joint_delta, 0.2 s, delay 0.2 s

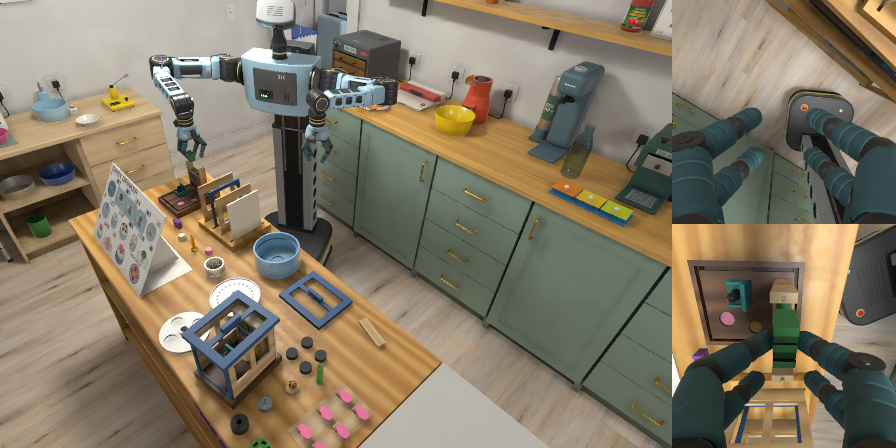R joints 101 60 -103 112 -86 82 77, 449 -235 204, 1 3 -100, -90 44 0, 13, tips 19 -14 131, 19 15 132, -19 25 131, -19 -25 131. L joints 114 70 -104 118 -79 94 -38, 413 284 279, 0 0 -100, 9 -100 0, 33, tips 19 25 131, 19 -25 131, -19 -26 131, -19 26 131. Torso joints 724. Base. Camera 1753 711 1100, -75 -19 -63, -28 96 4

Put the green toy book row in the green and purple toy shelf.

R485508500492506480473487t500509497i500487495m500499500r500500500 L500500500500500500500501i500500500m500500500r500500500 B500500500
